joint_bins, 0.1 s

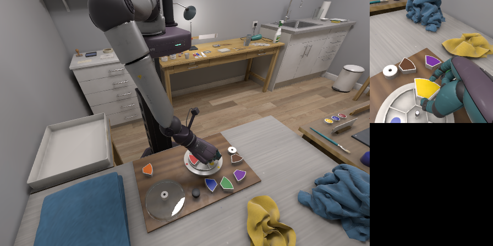R joints 32 88 19 87 -90 -26 48, 511 36 89, -16 43 -89, 93 36 0, 22, tips 15 21 124, 15 72 125, 6 45 63, -10 43 56, -22 42 51. Torso joints 949. Base. Camera 849 -266 638, -68 36 -64, 50 87 -3

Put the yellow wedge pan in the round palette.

127 132 127 124 127 127 128 18 128 128 128 128 128 128 128 128 128 128 128 128 128 128 128 128 128 128 128
